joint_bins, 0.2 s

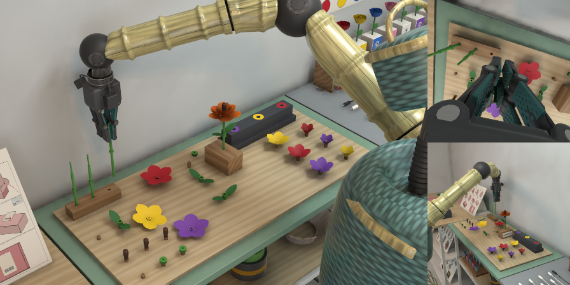R joints 123 1 54 69 -45 -75 54, 836 148 216, 0 0 -100, -6 -100 0, 5. Torso joints 547. Base. Camera -335 904 1126, 59 -58 -57, -70 -72 0

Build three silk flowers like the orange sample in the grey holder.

135 140 124 141 129 130 125 0 128 128 128 128
